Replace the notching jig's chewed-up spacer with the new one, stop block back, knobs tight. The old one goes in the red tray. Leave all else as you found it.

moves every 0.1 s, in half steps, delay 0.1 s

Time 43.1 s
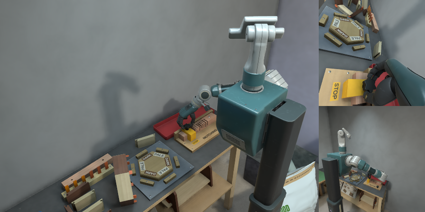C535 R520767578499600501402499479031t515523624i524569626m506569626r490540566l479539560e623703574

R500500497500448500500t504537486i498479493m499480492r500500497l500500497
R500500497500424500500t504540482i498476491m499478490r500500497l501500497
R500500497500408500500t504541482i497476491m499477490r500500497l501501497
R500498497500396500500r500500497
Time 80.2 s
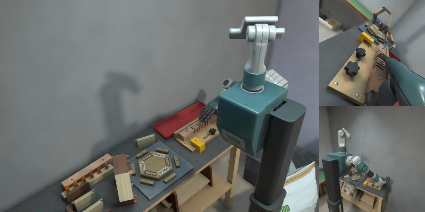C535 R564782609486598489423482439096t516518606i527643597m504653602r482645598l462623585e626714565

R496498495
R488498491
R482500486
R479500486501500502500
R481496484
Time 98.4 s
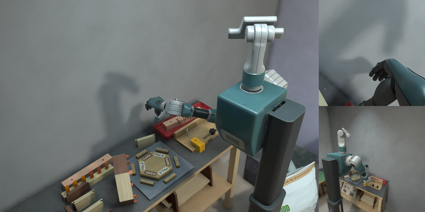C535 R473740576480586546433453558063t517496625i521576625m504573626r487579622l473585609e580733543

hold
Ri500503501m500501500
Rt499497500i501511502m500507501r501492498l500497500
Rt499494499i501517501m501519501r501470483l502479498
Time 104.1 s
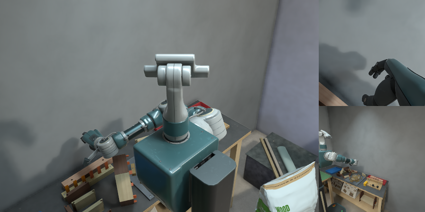C535 R398739511479585549433451556050t515514624i524579625m506579625r490540566l478540560e497695514

B500508499
hold
hold
hold
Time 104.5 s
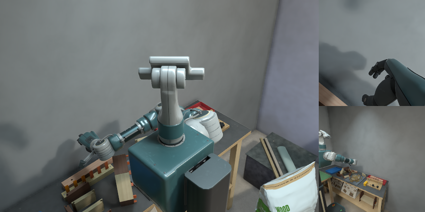C535 R397739510479585549434451557050t515514624i524579625m506579625r490540566l478540560e496695513

hold
R496500495
hold
hold
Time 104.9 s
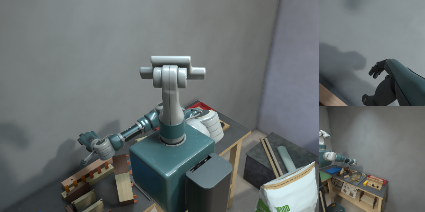C535 R397739510479585549433451557050t515514624i524579625m506579625r490540566l478540560e495695513

hold
R494512499495502494500
R486528501489504486500
R475542504482506479500
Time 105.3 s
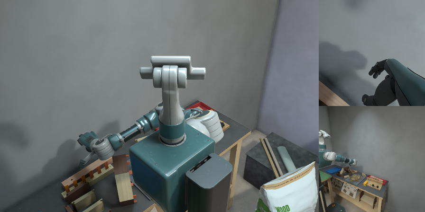C535 R396742511484588546432457559050t515514624i524579625m506579625r490540566l478540560e494696512

R472548506478508474500
R472552506477508472500
R472554506477508472500e450500470
R472556506477510472500e445498464
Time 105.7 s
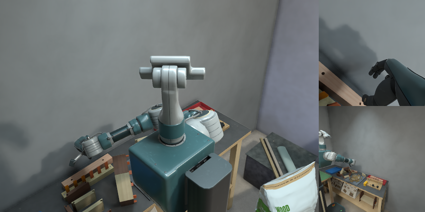C535 R391753512503595531430481568050t515514624i524579625m506579625r490540566l478540560e485697506

R472554509478510474500
R476554505479508476500
R481552504483506480500
R488554501490504487500
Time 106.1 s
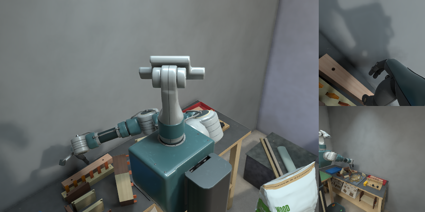C535 R386765513522596515433504574050t515514624i524579625m506579625r490540566l478540560e474698497

R494556499496502495500
R500554497
R502544499
R502526499
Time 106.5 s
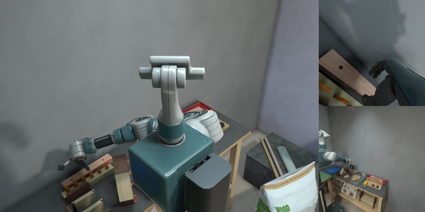C535 R386776513524596513433507574050t515514624i524579625m506579625r490540566l478540560e470702491

R502510499
hold
hold
hold
hold
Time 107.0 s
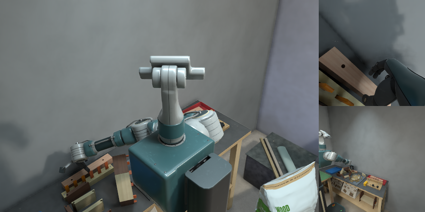C535 R386777513524596513433507574050t515514624i524579625m506579625r490540566l478540560e470702490

R500510497
R499522498
R500528497499502498500
R500524497
R502514499
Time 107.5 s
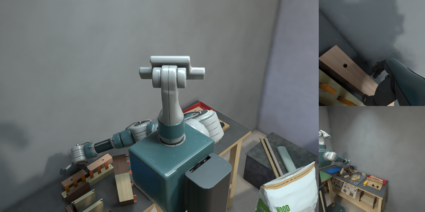C535 R386782513525596512434508575050t515514624i524579625m506579625r490540566l478540560e468704486

hold
hold
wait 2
Rt500506500i500495500m500495500
hold
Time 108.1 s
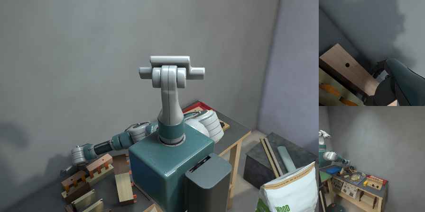C535 R386783513525596512434507575046t515516624i524577626m506577625r490540566l478540560e468704486

Rt500501500i500495500m500495500
Ri500495500m500498500
Rt500509499i500496499m500496499r500500499
Rt502527494i499489498m500490497r500500497l500500498
Rt504542486i498482495m499483494
Rt504543483i498479494m499481492r500500497l501500497
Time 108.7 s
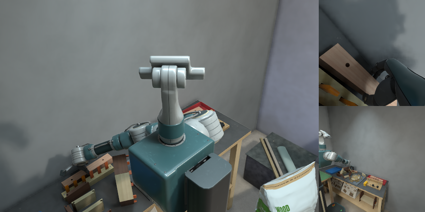C535 R386783513525596512434507575040t515519624i524574625m507574625r490540565l478540558e468704486

Rt504543483i498477494m499479492r500500497
Rm499478492r500500497l501501498
Rr500500497l501500498
R502498496r500500497l500500498
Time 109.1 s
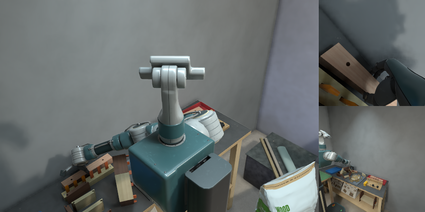C535 R386783513525596512434507575039t515520624i524574625m506574625r490540561l479540556e468704486

R502488496
R500472497i497477493r500501497l500500498
R500446500e508476531
R502422499e511466542
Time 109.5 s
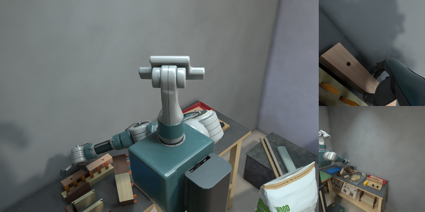C535 R385778513525596512434507575039t515520624i524574625m506574625r491541558l479540553e470702489

R503404498501500502500r499501499l500501498e514462545
R502398496502498503500e517464542
R506406491509496508500e521468542
R512422486515494514500r500501499l500501499
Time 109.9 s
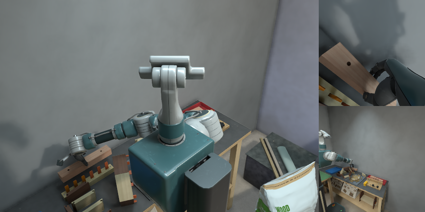C535 R386759513521597515433503574039t515520624i523574625m505574625r490542557l478541551e474695499

R516438481520492520500
R517446480524492525500
R519452478525490526500
R519454478525490526500
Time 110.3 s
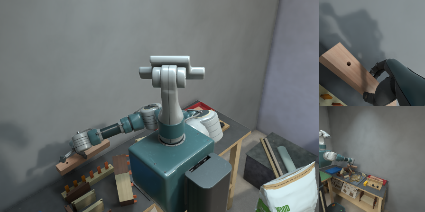C535 R389747510504595532430480568039t515520624i523574625m505574625r490542556l478542551e482694506

R517460482522492523500
R512468483517494520500e518496514
R508478487512496513500
R504488492
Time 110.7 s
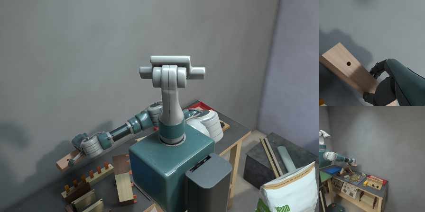C535 R391740508488589544431461561039t515520624i523574625m505574625r490542556l478542551e487694509

hold
R500498497
hold
B500498500
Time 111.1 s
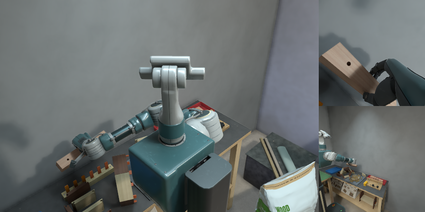C535 R391740508488589544431461561039t515520624i523574625m505574625r490542556l478542551e487694510

B500493500
B500486500
B499478500
B499470500
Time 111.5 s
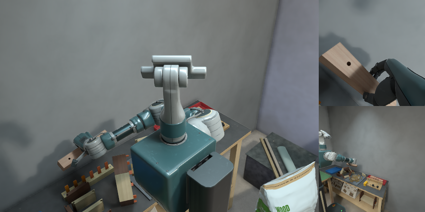C535 R394740510488589544431461561039t515520624i523574625m505574625r490542556l478542551e491694513

B499463500
Rt503543483m500479492r500501500 B499458500
B499453500
B499449501
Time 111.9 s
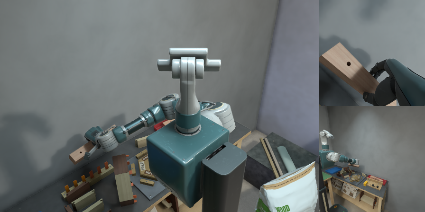C535 R407740522488589544431461561039t515520624i523574625m506574625r490543556l478542550e504694524

B499445501
B499443500
B498441500
B498441500
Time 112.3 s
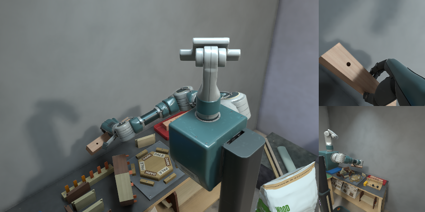C535 R425740537488589544431461561039t515520624i523574625m506574625r490543556l478542550e521694539

B498441501
B499443500
B499445501
B499448500
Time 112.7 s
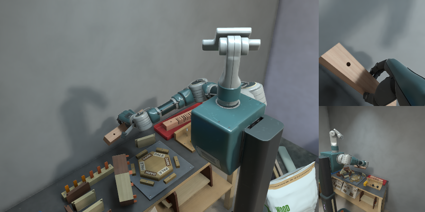C535 R443740553488589544431461561039t515520624i523574625m506574625r490543556l478542550e539694555

B499453501
B499458500
B499464500
B499470500
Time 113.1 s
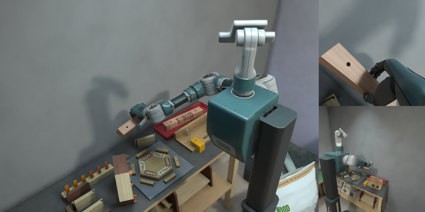C535 R458740565488589544431461561039t515520624i523574625m506574625r490543556l478542550e552694566

B499478500
B500485500
hold
hold
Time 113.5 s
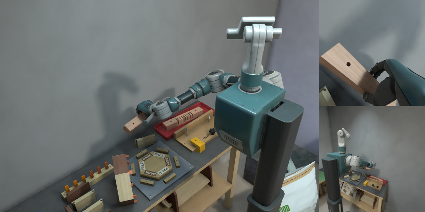C535 R462740569488589544431461561039t515520624i523574625m506574625r490543556l478542550e557694571

hold
hold
hold
hold
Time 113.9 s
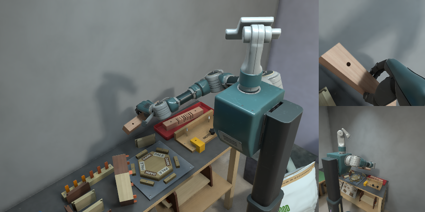C535 R461740568488589544431461561039t515520624i523574625m506574625r490543556l478542550e557694571

hold
hold
hold
R526502505498502497500
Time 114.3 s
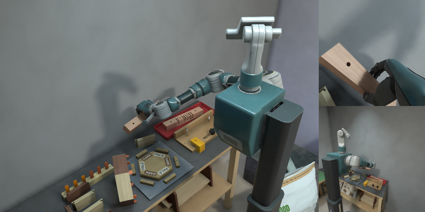C535 R462740568488589544431461561039t515520624i524574625m506574625r490543556l478542550e558694571

R554508515494504492500
R582514526492504489500
R595518526488504487500e574494535
R603520531486506485500e581488534
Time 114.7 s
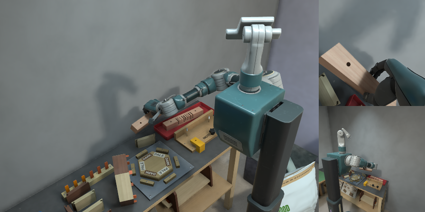C535 R479744574497593537430471565039t515520624i524574625m506574625r490543556l478542550e570694576

R603520531488508484500e582488529
R603518531488508484500e586488525
R604520529488506484500e588486521
R606520531486506485500e590484517
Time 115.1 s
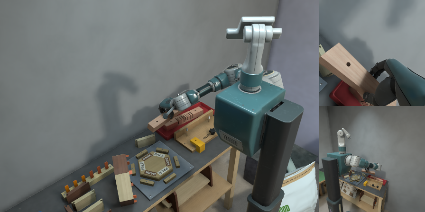C535 R501749580508595529431485571039t515520624i524574625m506574625r490543556l478542550e587691582

R606522531486508485500e590480513
R606520531488508484500e588478507
R603520531488506484500e587476502
R596518528489506486500e582476499
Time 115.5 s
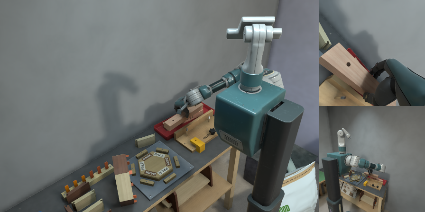C535 R521753586518596521433497574039t515520624i524574625m506574625r490543556l478542550e606687583

R586518525489506488500e569478496
R564520519493506490500
R543524510495504494500
R520528503
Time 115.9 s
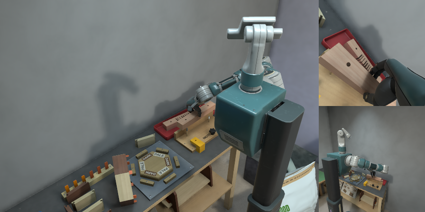C535 R535758590525596514436505577039t515520624i524574625m506574625r490543556l478542550e617684582

R504526499499500498500
R499516498
hold
hold
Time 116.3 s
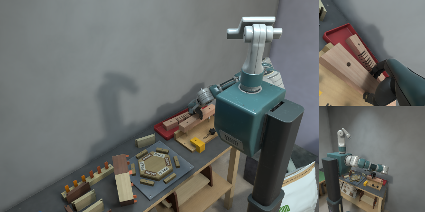C535 R536762591525596513436507577039t515520624i524574625m506574625r490543556l478542550e617686582

hold
R499502496503502500500
R499508496504504499500
R499514496
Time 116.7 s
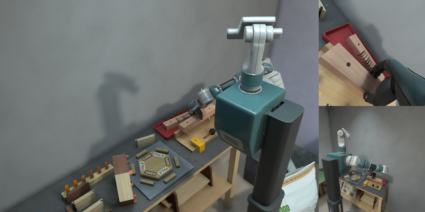C535 R536763591526596514437505578039t515520624i524574625m506574625r490543556l478542550e616687582

R498514497502502499500
hold
hold
R500498497
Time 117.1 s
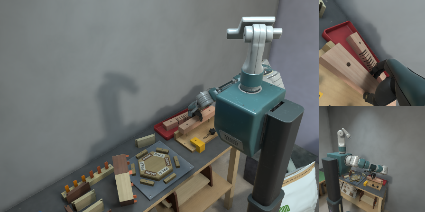C535 R536765591526595514438505578039t515520624i524574625m506574625r490543556l478542550e615688582

hold
hold
R499504498
R499512498498500501500
R500516497
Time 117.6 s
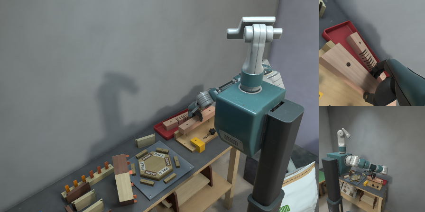C535 R536767591526596514438506578039t515520624i524574625m506574625r490543556l478542550e615689581

R500512497500500500500
R500506497
hold
R500498497
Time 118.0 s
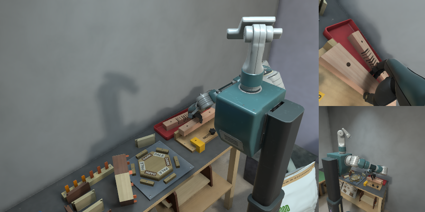C535 R536769591526596513438506578039t515520624i524574625m506574625r490543556l478542550e615690581

hold
hold
R498504497
R498510497
R499514498502500499500
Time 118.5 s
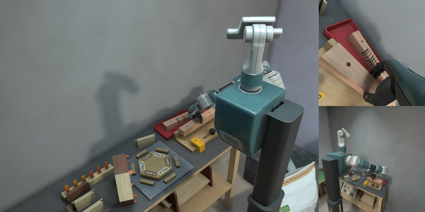C535 R536770591526596513438506578039t515520624i524574625m506574625r490543556l478542550e614690581

R497510500t505542483
R497504500
hold
hold
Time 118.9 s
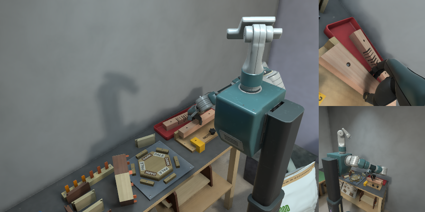C535 R536772591526595514438506578039t515520624i524574625m506574625r490543556l478542550e613691581

hold
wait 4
Rt500502500i501516500m501513500l501500500
Rt500503500i500513501m501518502
R497496500t500502501i501518500m501518502
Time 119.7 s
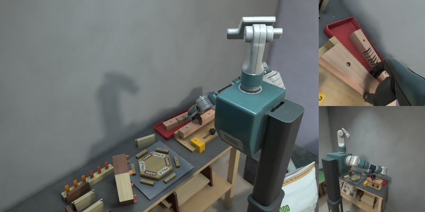C535 R536772591526595514438506578048t515519625i524583626m507583626r490543556l478542551e613691581

R497500500i502518498m501518500
Rt500501500i500518497m499519498
Rt500500499i499518495m498519497
Rt500499499i498518494m498518496
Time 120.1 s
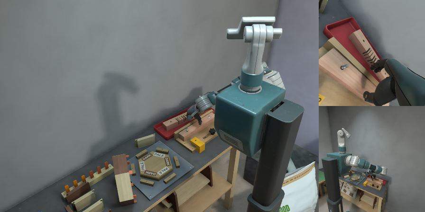C535 R535772591526595514438506578072t515522624i524608622m506610625r490543556l479542551e613691581

Ri499514495m498516496
Ri499509496m499512497
Ri500507496m499509497
Rm499506498
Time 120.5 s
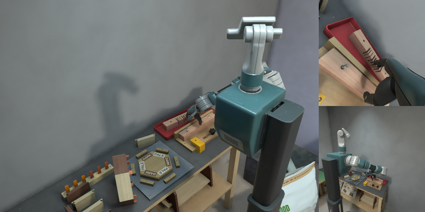C535 R535772591526595514438506578086t515521624i523620617m505625621r490543556l479542551e613691581

Ri500504498
hold
hold
R499482496498496501500t500484500i501467511m503463507r500497510l501498508
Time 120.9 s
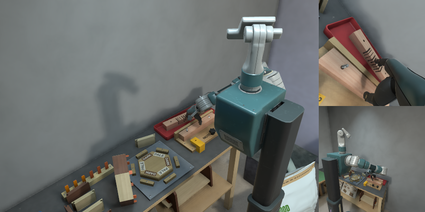C535 R536772591526595514438506578090t515521624i523624615m504628620r490543556l479542551e613691581

R500468490495490504500
R500464483488480504500m502471503e529466506
R499472476481470504500i500490501m500489499l500499502e534462505
R497480470475460504500l500500501
